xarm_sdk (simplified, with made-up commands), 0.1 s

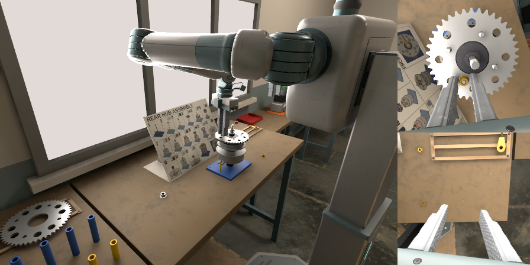R 435 -318 297, 0 1 -100, 0 -100 -1, 56. L 415 87 184, 0 0 -100, -99 13 0, 22. Base. Camera -228 752 579, 71 -58 -40, -63 -78 1
right.set_servo_cartesian([434.8, -317.8, 296.9, -179.5, -0.2, -0.2])
right.set_gripper_position(373)
left.set_servo_cartesian([415.2, 87.3, 183.9, -180.0, 0.2, -97.5])
left.set_gripper_position(146)
base.move(0.0, 0.0, 0.0)

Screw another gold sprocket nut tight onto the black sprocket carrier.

right.set_servo_cartesian([434.9, -317.8, 296.8, -179.6, -0.2, -0.1])
left.set_servo_cartesian([414.7, 87.3, 184.0, -180.0, 0.2, -92.5])
left.set_gripper_position(0)
base.move(0.0, 0.1, 0.0)
